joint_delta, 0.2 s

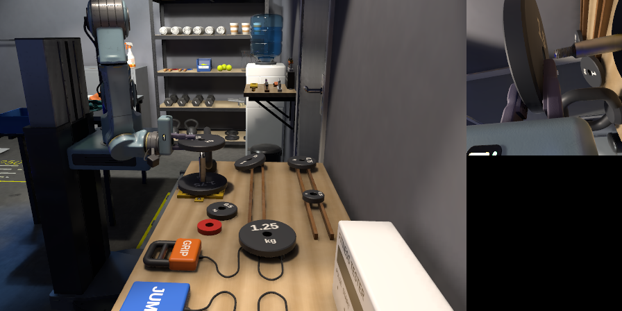R joints 70 49 1 135 75 109 51, 376 -326 134, 100 0 -2, -2 0 -100, 16. Torso joints 511. Base. Camera 563 -1302 424, -7 95 -31, 100 7 -1

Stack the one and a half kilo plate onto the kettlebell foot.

R518538521491483522452484 B500500500
